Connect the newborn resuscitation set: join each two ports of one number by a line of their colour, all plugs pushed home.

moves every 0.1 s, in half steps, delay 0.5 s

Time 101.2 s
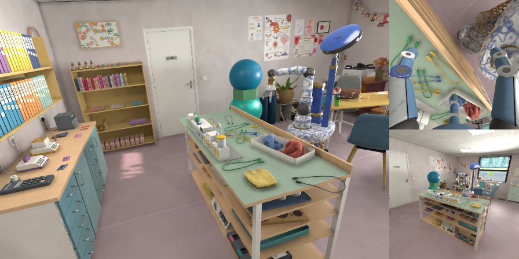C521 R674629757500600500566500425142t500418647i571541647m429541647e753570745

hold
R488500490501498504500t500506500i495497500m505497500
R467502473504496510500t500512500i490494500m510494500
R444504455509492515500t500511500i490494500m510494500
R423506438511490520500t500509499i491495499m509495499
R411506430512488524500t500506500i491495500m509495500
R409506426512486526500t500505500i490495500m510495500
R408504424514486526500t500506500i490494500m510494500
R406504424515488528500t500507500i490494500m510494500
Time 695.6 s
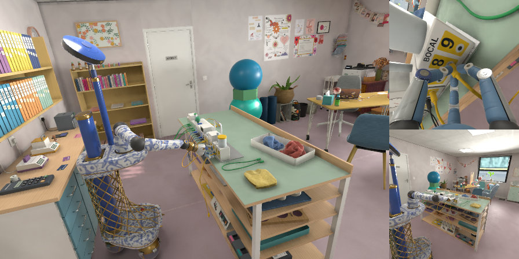C521 R518683603583550527452587486012t500489645i513507646m486508646e399630548

R516498499537502518500
R514498502503502504500
R508502511464498494500e480560463
R506502511441494487500e471600450
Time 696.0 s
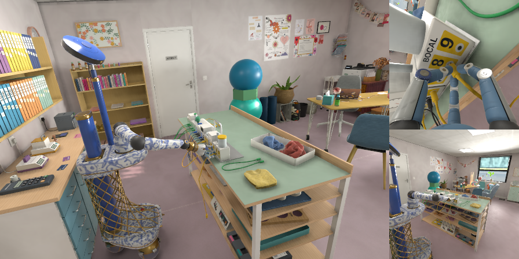C521 R518683603582550528451586488012t500489645i513507646m486508646e400626549

R508500511430494481500i468483475e490582477
R508500509430496479500
R510500509440498481500
R509500507
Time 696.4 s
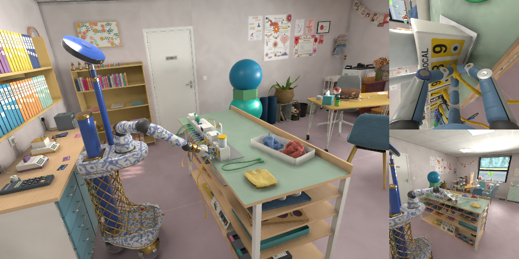C521 R519684603575551542441580510011t500490644i513508646m487509646e408607559

R508502501521502503500
R508504497561502512500t500520488m533483474
R508506497576502516500e489488492
R508508499571502515500e508456513
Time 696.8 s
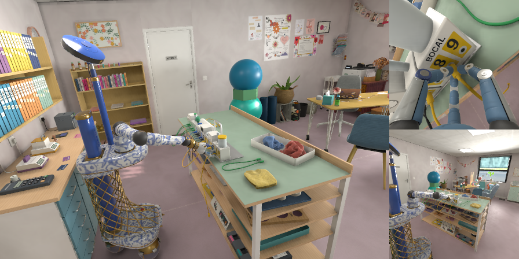C521 R519683604581556518451581469011t500490644i512509646m486508646e404622552

R508506499555502513500e531424540
hold
R505506507481500497500i467486474m531481474e491542485
R506502509454500489500
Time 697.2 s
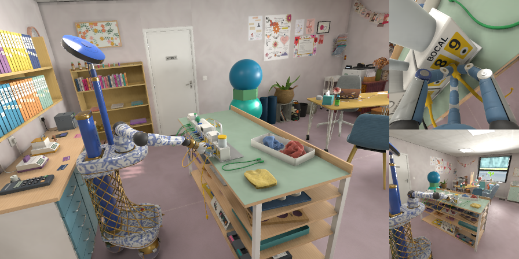C521 R520683604581554522451584476011t500490644i513508646m486508646e404623552

R509498505458500491500i467486475
R507498503475500494500
R507500503487500496500
hold
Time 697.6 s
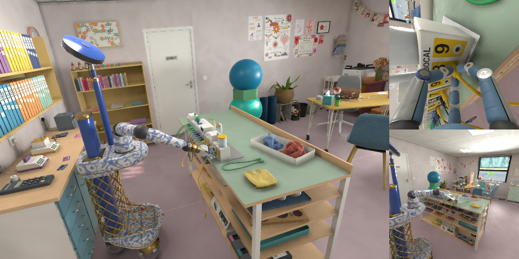C521 R520683604577549542444582508011t500490644i514507645m488509646e406613556

hold
Rt500519488m533483474
hold
R507502503500500500500
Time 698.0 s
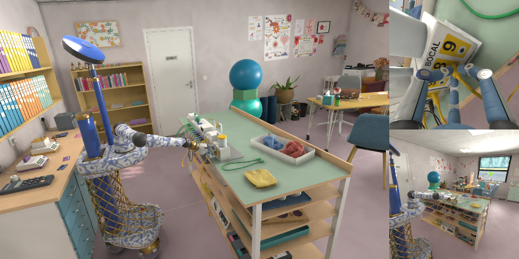C521 R520683603580553528449585486011t500490644i512509645m486508646e403624551

hold
hold
hold
Rt499519489m534484474
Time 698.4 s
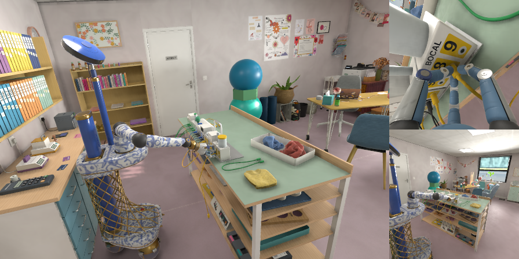C521 R520683603580553527449585485011t500490644i512509645m486508646e403625551

hold
hold
hold
hold
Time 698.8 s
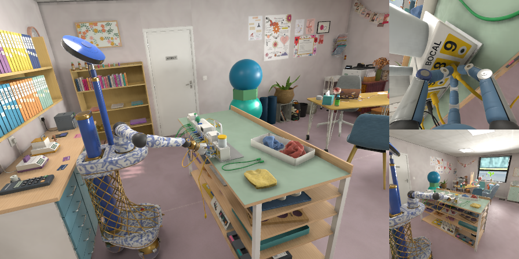C521 R520683603580553527449585485011t500490644i512509645m486508646e403625551

hold
hold
hold
hold
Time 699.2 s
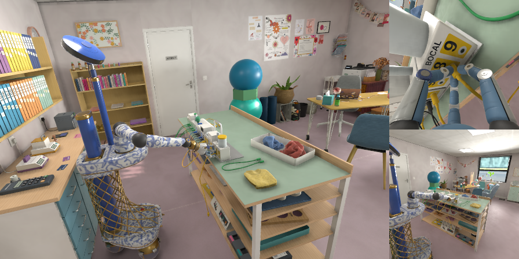C521 R520682603580553527449585485011t500490644i512509645m486508646e403625551

Rt499518489i468483474m535485473
hold
Rt499515492i473486480m529486480
R502502502t500506497i489494494m512495494
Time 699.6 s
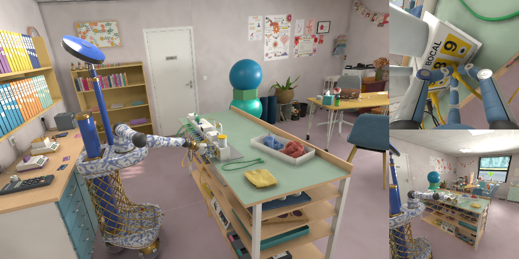C521 R520682603580553527449585485011t500490644i512509645m486508646e403625551

R498502500t500499500i500500501m500500501
R498502500i501501500m499500500
R498502500t500499499i501501499m499501499
R496500499t500499499i501501499m499501499
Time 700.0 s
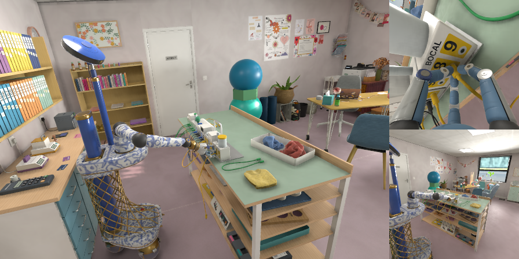C521 R520682603580553527449585485011t500490644i512509645m486508646e403625551

R493498497t500494500i504503500m497503500
R485490494t500490501i506503500m495504500
R476484492t500493501i503501500m498502500
R464478490t500492501i506502500m494503500
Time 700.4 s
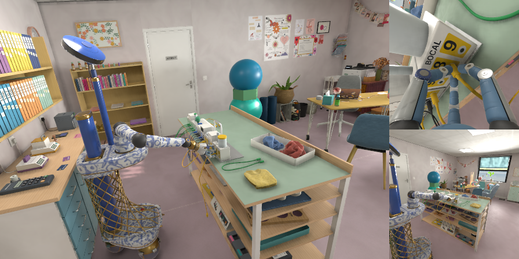C521 R520682603580553527449585485015t500488645i514509647m485509647e402625551

R451472486t500491501i507503501m493503501
R431470477503500504500m494503501e442474465
R410474470507502507500
R399496466514504514500
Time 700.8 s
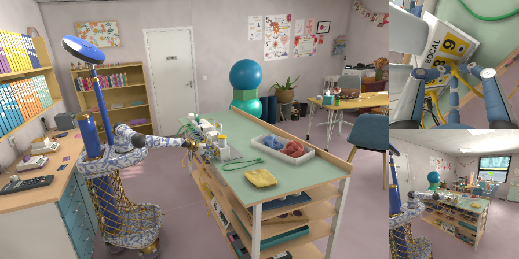C521 R518682603581553527449585485025t500482645i518512646m481511646e401624549

R399524466520506521500
R426566472522508525500
R460600478525508526500e495512497
R485618484523508527500
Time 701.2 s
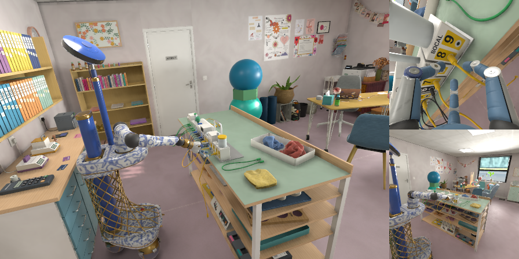C521 R507676599580554526449584485042t500471647i525514647m475514647e391620543

R494622487521510527500
R497626492521512527500
R501626492519512527500
R506620487516512526500e642466600
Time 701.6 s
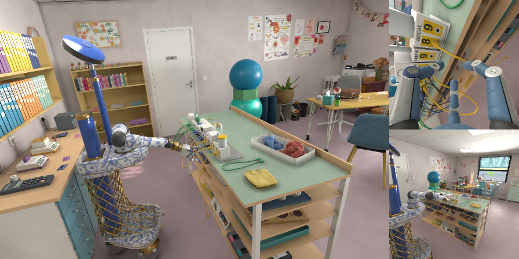C521 R487682593574560530438578498044t500470647i526515647m474515647e376615537

R512614484514514526500
R509618490515514528500
R513612494512514526500
R522580500510510523500
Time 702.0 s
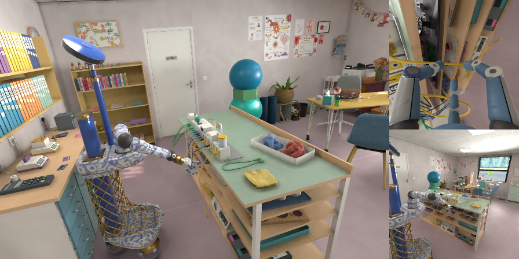C521 R485709590564568537424563516044t500470647i526515647m474515647e386619541

R530540507507508517500
R521514507
R507506503
hold
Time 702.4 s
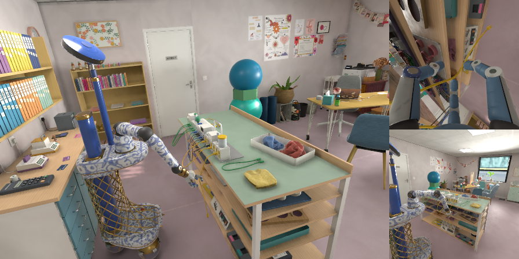C521 R486733589555573541416546530044t500470647i526515647m474515647e413620561

hold
hold
R500504500
R500512500e500512498
